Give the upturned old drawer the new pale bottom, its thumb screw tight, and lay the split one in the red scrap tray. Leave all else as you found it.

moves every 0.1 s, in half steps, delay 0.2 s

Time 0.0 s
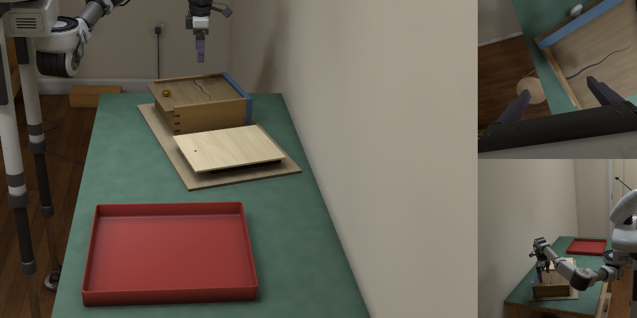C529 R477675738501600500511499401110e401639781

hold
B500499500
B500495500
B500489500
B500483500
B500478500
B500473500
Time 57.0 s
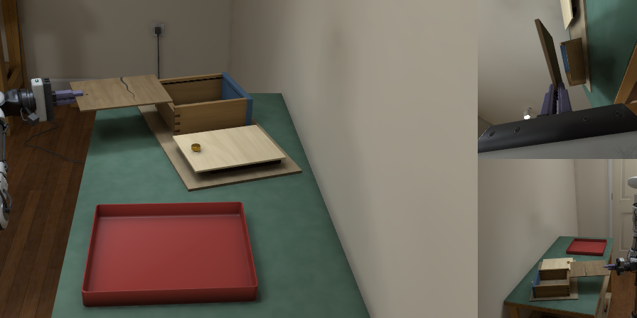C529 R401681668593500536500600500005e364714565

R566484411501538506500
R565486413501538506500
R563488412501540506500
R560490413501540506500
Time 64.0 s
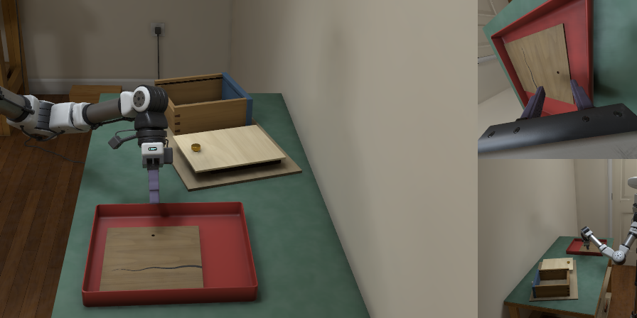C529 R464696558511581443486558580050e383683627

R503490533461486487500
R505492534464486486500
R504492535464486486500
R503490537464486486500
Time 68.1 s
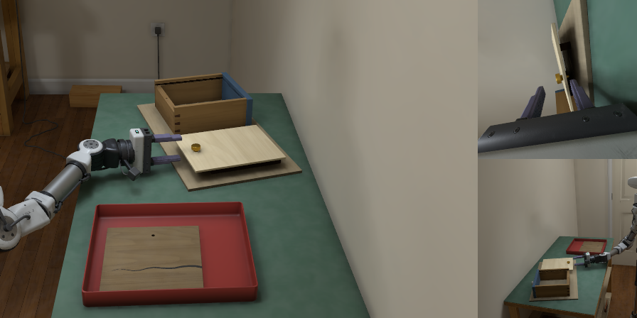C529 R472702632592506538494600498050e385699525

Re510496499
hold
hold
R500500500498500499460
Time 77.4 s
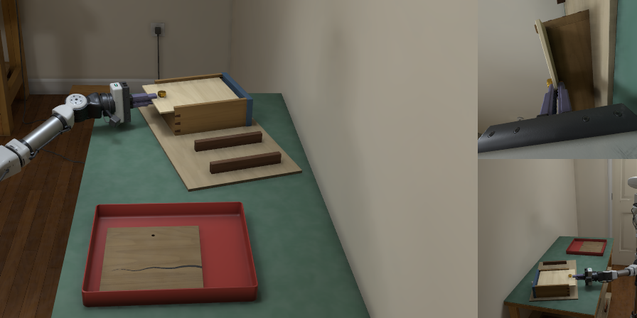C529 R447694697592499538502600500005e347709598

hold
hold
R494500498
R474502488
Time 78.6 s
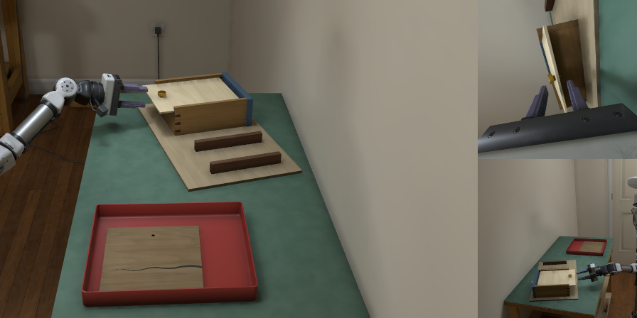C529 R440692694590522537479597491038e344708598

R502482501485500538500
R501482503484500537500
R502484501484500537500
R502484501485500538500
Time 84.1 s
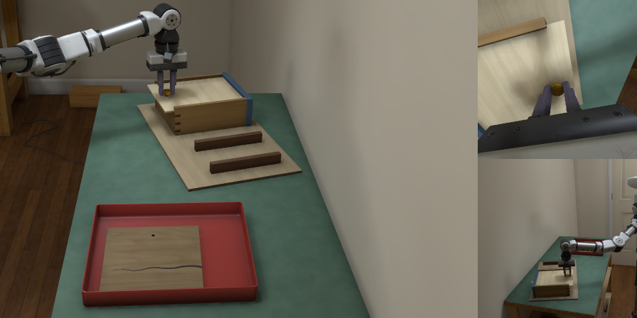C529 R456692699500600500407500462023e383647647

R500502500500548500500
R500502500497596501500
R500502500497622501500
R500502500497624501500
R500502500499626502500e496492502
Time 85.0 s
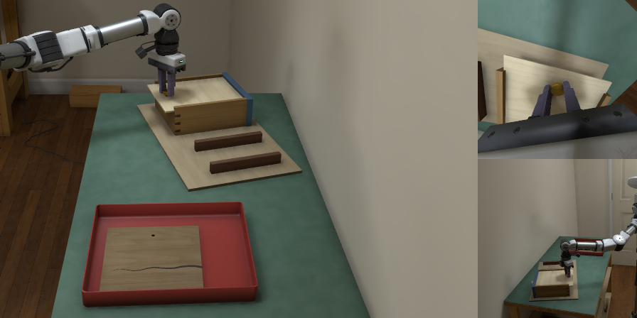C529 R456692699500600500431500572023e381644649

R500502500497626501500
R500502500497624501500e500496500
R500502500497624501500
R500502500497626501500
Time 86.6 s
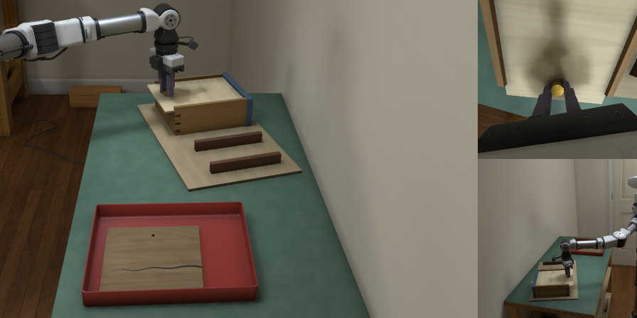C529 R456692699500600500566499425023e379637651

hold
hold
hold
hold
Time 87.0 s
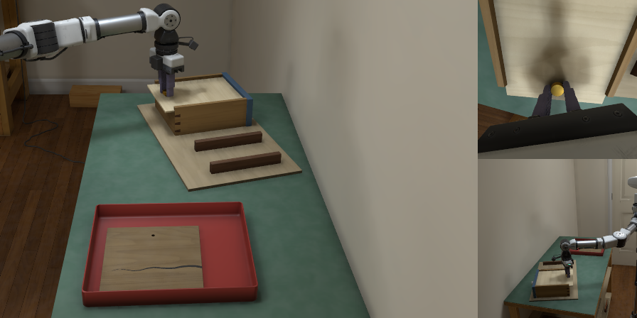C529 R456692699500600500566500425023e379637651

hold
R502498501500492500500
R502498501500450500500
R500498500500404500500
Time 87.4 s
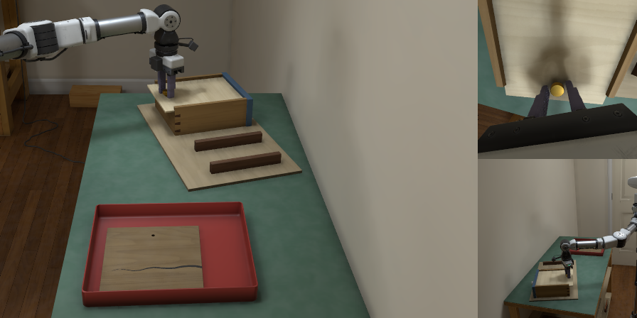C529 R456692699500600500567500425033e379637651

R500500500500378500500e502512497
R500500500503374499500
R500502500503374499500
R500500500503372499500
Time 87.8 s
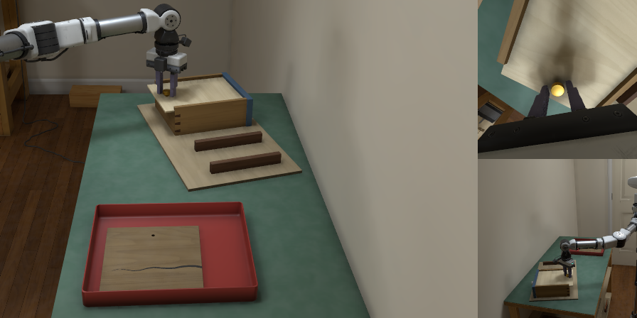C529 R456692699500600500596500471033e380638650

R500500500500372500500
R500500500500372500500
R500500500501372498500e502516497
R500500500503372499500
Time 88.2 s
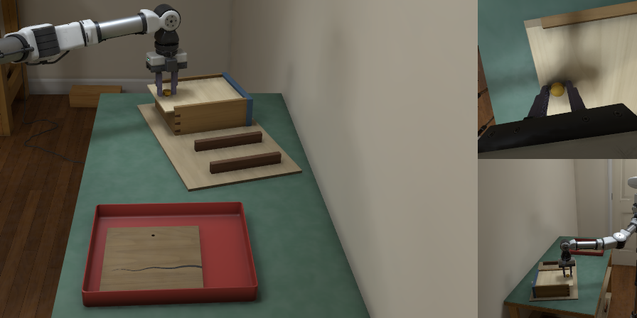C529 R456692699500600500583500556033e380640650

R500500500503374499500
R500500500502374501500
R500500500502372501500
R500500500503372499500
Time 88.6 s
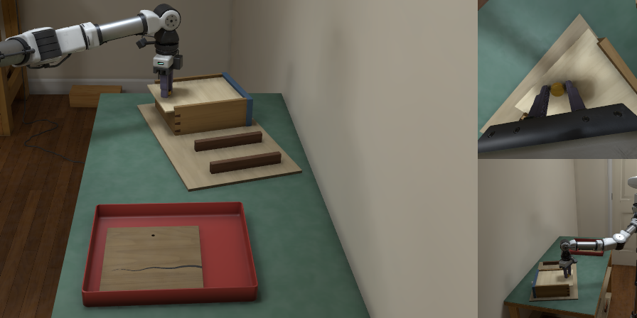C529 R456692699500600500508500600033e381642649

R501500498503372499500e503518495
R500500500501372498500
R501502498501372498500
R500500500502374501500
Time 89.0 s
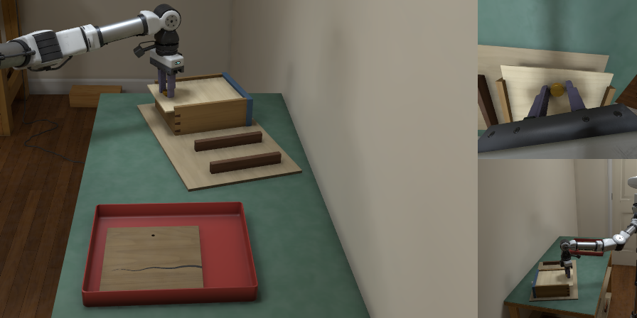C529 R456692699500600500427500569033e381644649

R500500500502374501500
R500500500502372501500
R500500500503372499500
R500500500503372499500e508518491
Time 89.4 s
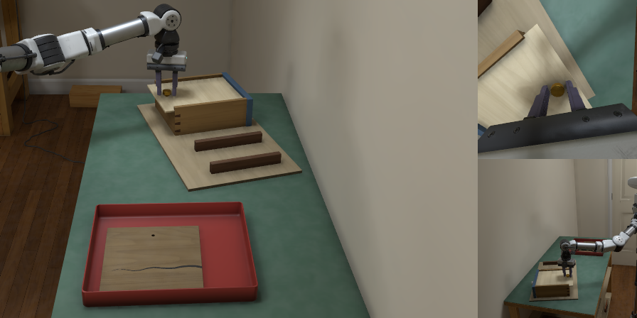C529 R456692699500600500401500487033e383647648

R500500500501372498500
R501502498500372500500
R500500500502374501500
R500500500502382501500
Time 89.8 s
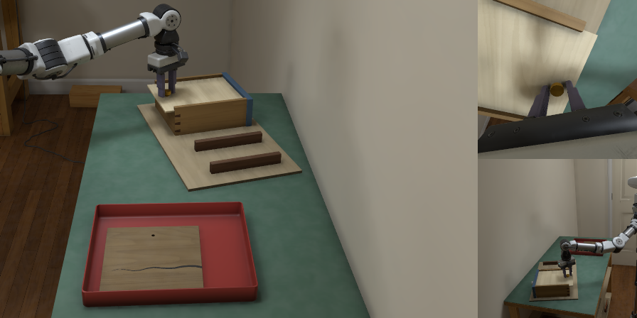C529 R456692699500600500448500414033e384650646

R500500500503422499500
R500500500500468500500
R500500500
R500500500500500500500
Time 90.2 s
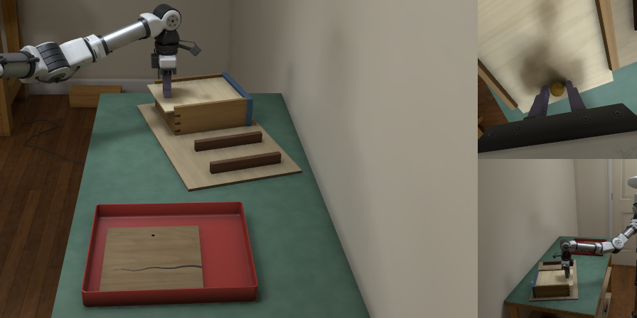C529 R456692699500600500522500403033e385652645

hold
hold
hold
R500500500500500500467
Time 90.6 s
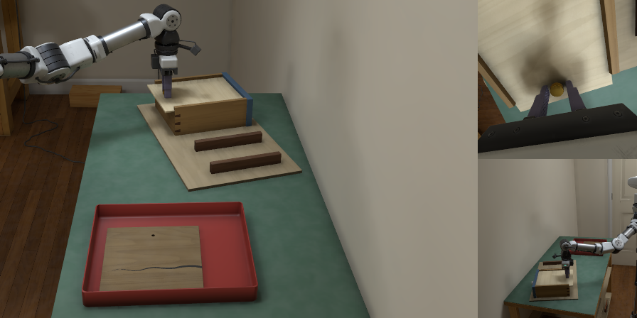C529 R456692699500600500525500403033e385652645

hold
hold
hold
hold
hold
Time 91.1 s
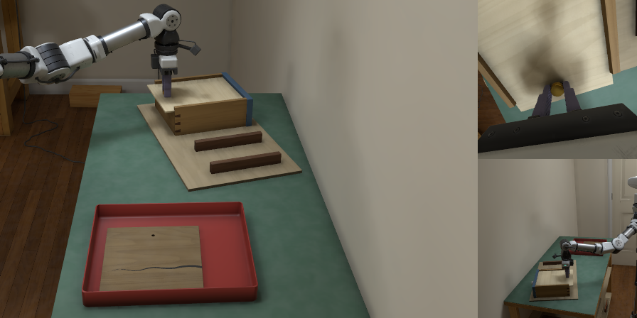C529 R456692699500600500525500403024e385652645

R500500500500528500500
R500500500497574501500
R500500500497612501500
R500500500497626501500
R500500500497628501500e493492503
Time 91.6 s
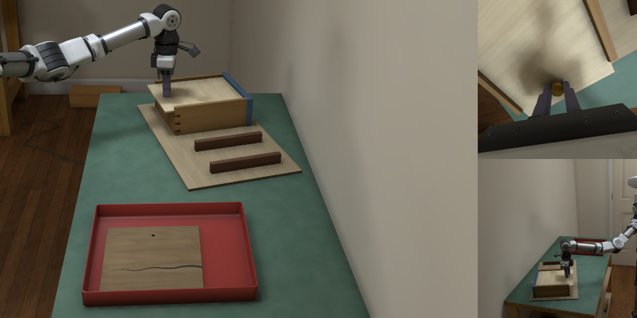C529 R456692699500600500482500402024e384650646

R500500500497626501500
R500500500497626501500
R500500500497628501500
R500500500497628501500
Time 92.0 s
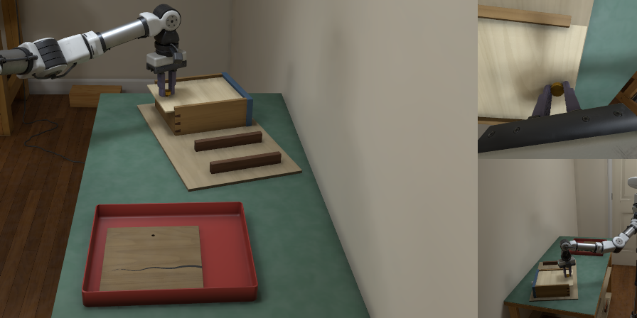C529 R456692699500600500412500452024e383648647

R500500500499628502500
R500500500499628502500
R500500500499628502500
R500500500499628502500e499492502
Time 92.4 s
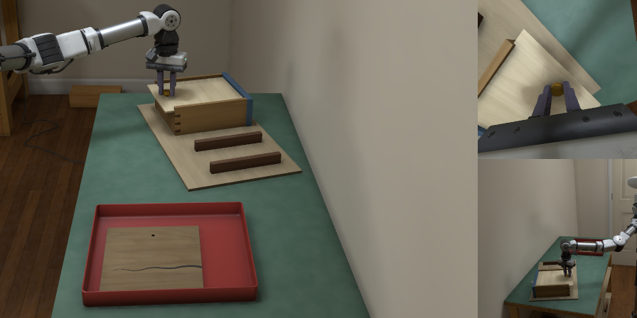C529 R456692699500600500404500528023e382646648

R500500500499628502500
R500500500499628502500
R500500500499628502500
R500500500499628502500
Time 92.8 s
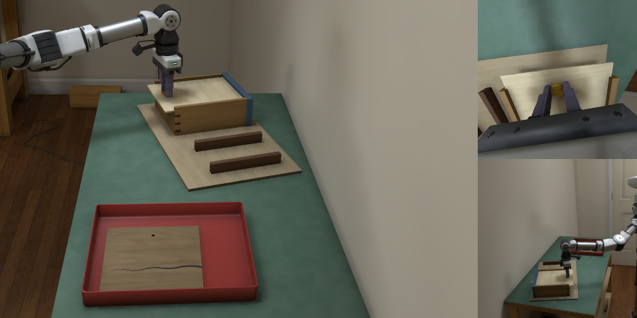C529 R456692699500600500462500593024e381644649

R499500502499628502500
R499500502499628502500e502496501
R499500502497626501500
R500500500496626502500
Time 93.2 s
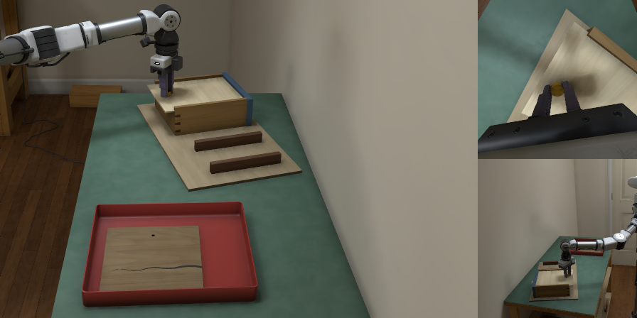C529 R456692699500600501549499587024e380641650

R500500500499628502500
R500500500499628502500
R500500500499628502500
R500500500499628502500
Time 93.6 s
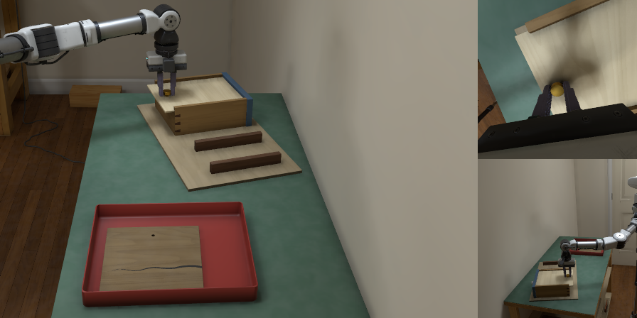C529 R456692699500600500599500517023e380640650

R500500500499628502500
R500500500499602502500
R500500500499554502500
hold
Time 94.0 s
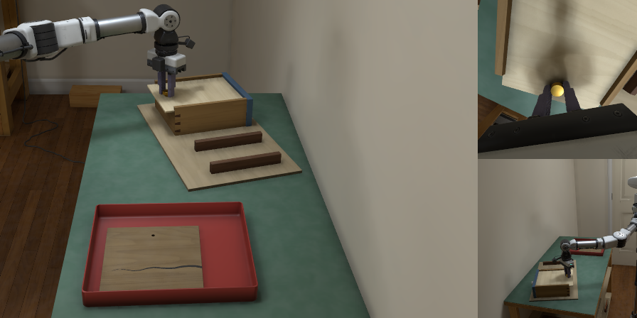C529 R456692699501600500571500430023e379637651

hold
R500500500
R500500500500500500510
hold
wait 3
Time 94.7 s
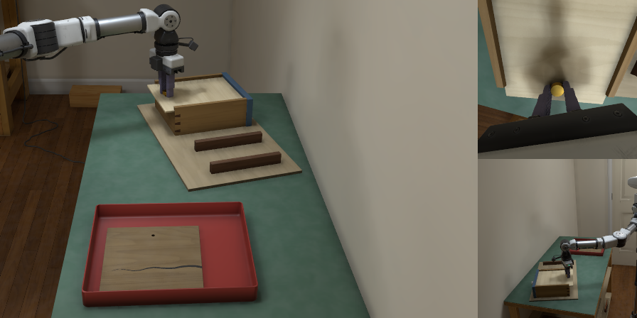C529 R456692699500600500566500425023e379637651

hold
R500500500502492501500
R500500500502450501500e504510498
R500500500500404500500
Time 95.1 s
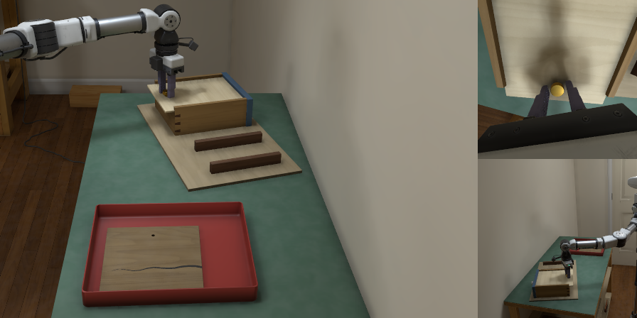C529 R456692699500600500566500425033e379637651

R500502500500378500500
R500500500503374499500
R500500500503374499500
R500500500501372498500
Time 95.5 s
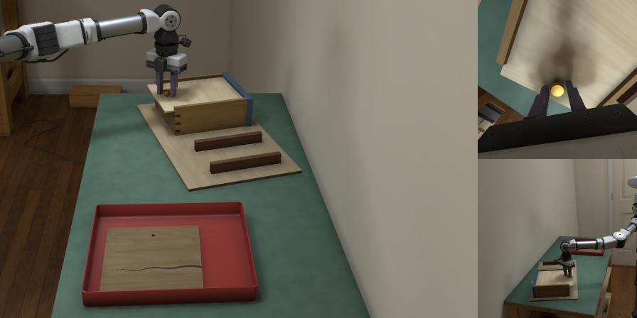C529 R456692699500600500596500470033e380638650

R500500500500372500500e505512496
R500500500500372500500
R500500500502372501500
R499498502503372499500
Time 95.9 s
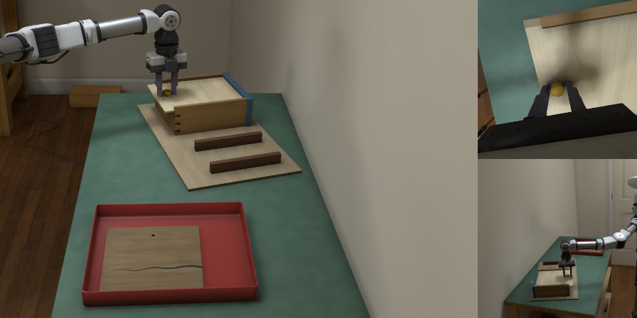C529 R456692699500600500583500556033e380640650

R500500500503374499500
R500500500503374499500e503516495
R501500498500372500500
R501502498501372498500
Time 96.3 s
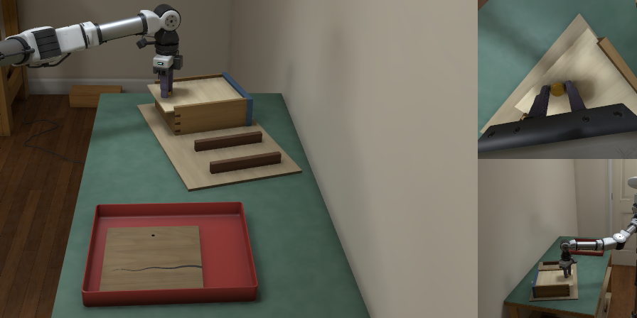C529 R456692699500600500509500600033e380641650

R500500500503372499500
R500500500502374501500
R500500500502374501500
R500500500503372499500
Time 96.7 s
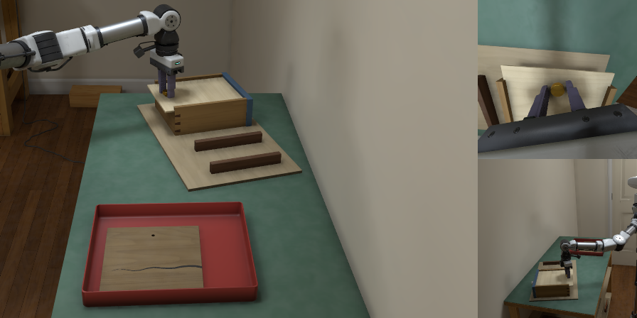C529 R456692699500600500428500569033e381644649

R500500500503372499500e506518494
R500500500501372498500
R500502500500374500500
R500500500502374501500
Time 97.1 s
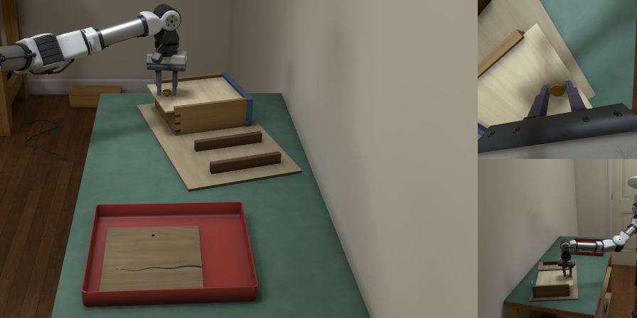C529 R456692699500600500403500477033e383648647

R500500500502372501500
R501500498503380499500
R500500500501422498500
R500500500500468500500
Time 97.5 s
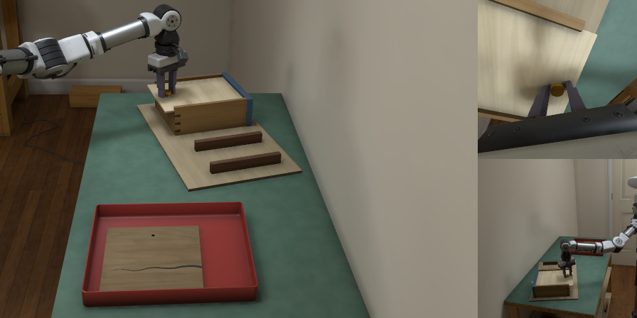C529 R456692699500600500447500415033e384649647

hold
hold
hold
R500500500500500500467
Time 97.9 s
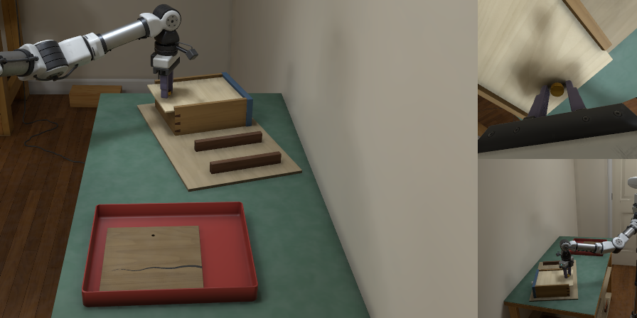C529 R456692699500600500480500402033e384650646

hold
hold
hold
hold
hold
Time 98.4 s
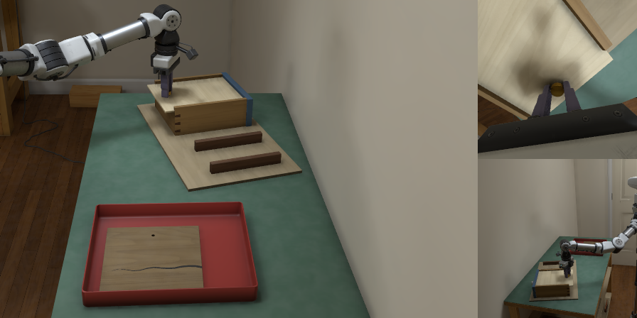C529 R456692699500600500480500402024e384650646

R500500500500528500500
R500500500500576500500
R500500500497612501500e494492501
R500500500497624501500
R500500500497626501500
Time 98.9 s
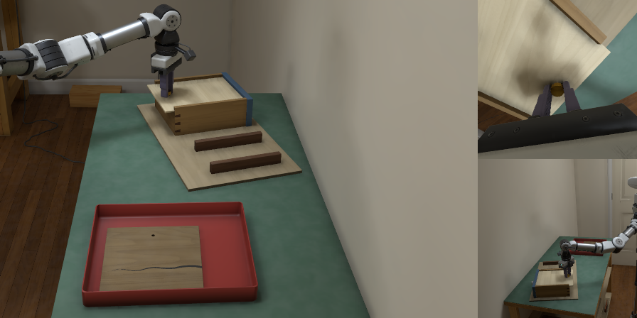C529 R456692699500600500458500409023e384649647

R500500500497628501500
R500500500499628502500
R500500500499628502500
R500500500499628502500
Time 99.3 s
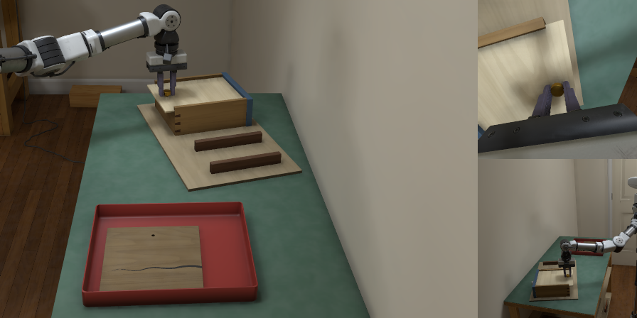C529 R456692699500600500403500474023e382647648

R500500500499628502500e501492503
R500500500499628502500
R500500500499628502500
R500500500499628502500
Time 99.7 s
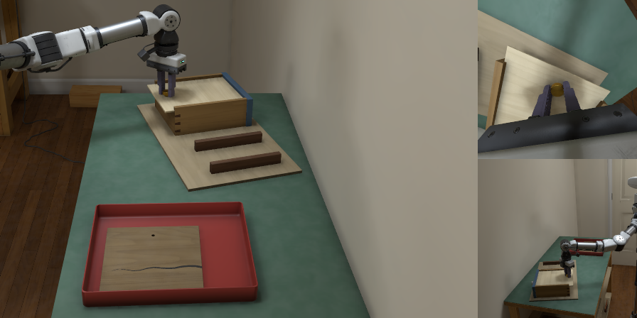C529 R456692699500600500419500559023e381645649

R500500500499628502500
R500500500499628502500
R500500500499628502500
R500500500496628502500e506492499
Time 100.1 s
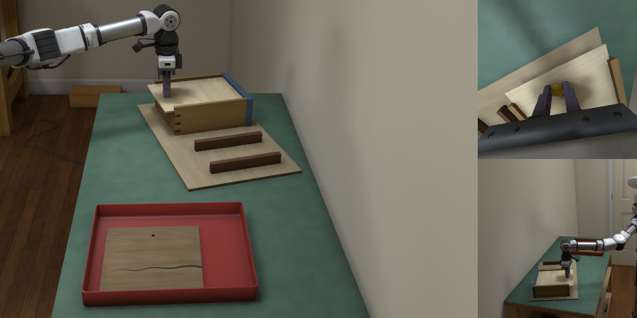C529 R456692699500600500496500600023e380642650

R500500500496628502500
R500500500497626501500
R500500500497626501500
R500500500499628502500
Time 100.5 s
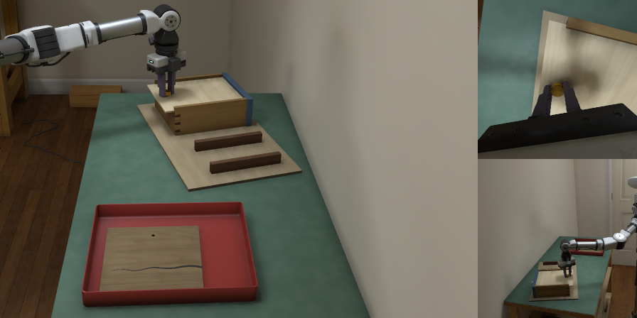C529 R456692699500600500575500566023e380640650

R500500500499628502500
R500500500499628502500
R500500500499628502500e503498499
R498500499499602502500
